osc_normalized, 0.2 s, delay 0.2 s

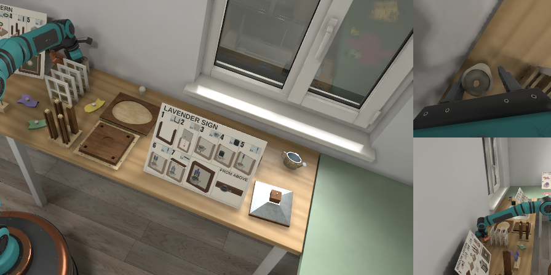R 918 48 809, 20 -21 -96, -73 -68 0, 70. Base. Camera -260 -740 1953, 65 6 -76, 27 -95 15

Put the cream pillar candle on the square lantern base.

[0.001, -0.002, -0.002, 0.000, 0.000, 0.000, 0.42, 0.000, 0.000, 0.000]
